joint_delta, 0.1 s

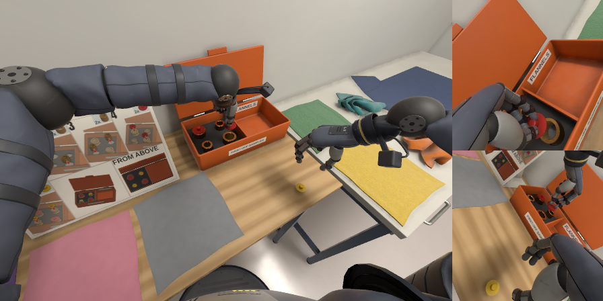R joints 77 93 -77 131 99 -53 -15, 383 -289 984, 0 0 -100, 64 77 0, 47, tips 15 16 125, 24 78 126, 6 78 126, -10 40 66, -21 39 60. L joints 99 7 -100 87 63 -71 78, 577 -84 992, 0 0 -100, -99 17 0, 0, tips 16 -35 124, 25 -56 126, 5 -41 122, -10 -43 56, -22 -42 51. Torso joints 677. Base. Head -8 50. Camera 127 -10 1384, 64 -9 -77, -14 -99 0

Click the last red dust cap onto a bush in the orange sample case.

R501500501500500499501499t500500500i500500500m500500500r500500500l500500500 L486497493498484509508500t502489497i497512496m500500500r500500500l501501501 B500500500
